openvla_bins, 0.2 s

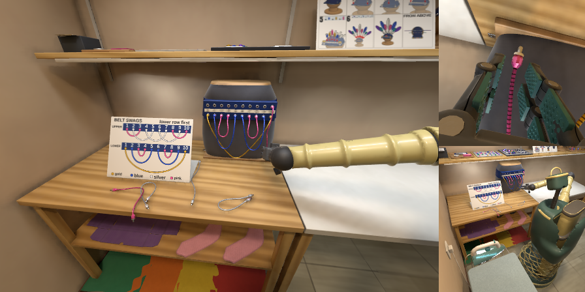R 242 31 762, 7 -5 100, -99 -11 7, 30. Head -9 28. Camera 1290, 0 -88 -47

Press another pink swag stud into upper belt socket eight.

128 128 128 128 128 128 0 128 128
